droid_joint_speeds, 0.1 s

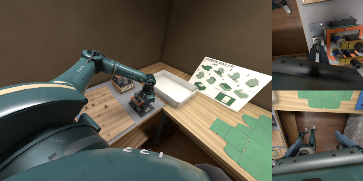R joints -13 131 40 98 -46 102 -147, 367 -310 492, 0 0 -100, 0 -100 0, 110. L joints 88 47 -113 94 -94 66 -166, 470 248 74, 0 0 -100, 58 82 0, 11. Torso joints 476. Base. Head 38 42. Camera 94 52 581, 59 46 -67, 62 -79 0

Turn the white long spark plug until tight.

[0.01, -0.01, 0.00, 0.01, -0.01, 0.00, 0.00, 0.00, 0.00, 0.00, 0.00, 0.01, -0.01, 0.00, 0.01, 0.94, 0.001, 0.000, 0.000, 0.00, 0.00, 0.00]
